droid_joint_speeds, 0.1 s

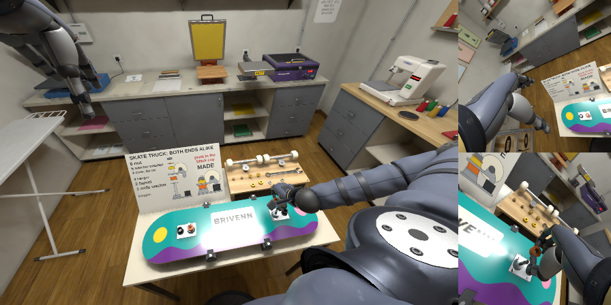R joints 67 87 -121 130 0 -53 105, 341 -373 998, 1 0 -100, 96 -28 1, 9, tips 18 29 107, 18 63 108, 7 44 64, -10 41 57, -22 41 51. L joints 129 26 -83 101 93 -97 74, 467 48 1504, 0 0 -100, -100 0 0, 96, tips 15 12 123, 21 -106 124, 4 -106 125, -13 -107 122, -28 -104 102. Torso joints 914. Base. Camera 122 -38 1629, 64 -33 -70, -46 -89 0

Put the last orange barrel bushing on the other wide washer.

[-0.05, 0.11, -0.01, 0.08, -0.09, 0.02, 0.01, 1.00, 0.000, 0.000, 0.000, 0.000, 0.000, 0.000, 0.000, 0.000, 0.000, 0.000, 0.000, 0.000, 0.000, 0.000, 0.000, 0.01, 0.00, 0.00, 0.01, 0.00, 0.00, 0.01, 0.00, 0.000, 0.000, 0.000, 0.000, 0.000, 0.000, 0.000, 0.000, 0.000, 0.000, 0.000, 0.000, 0.000, 0.000, 0.000, 0.000, 0.000, 0.000, 0.00]
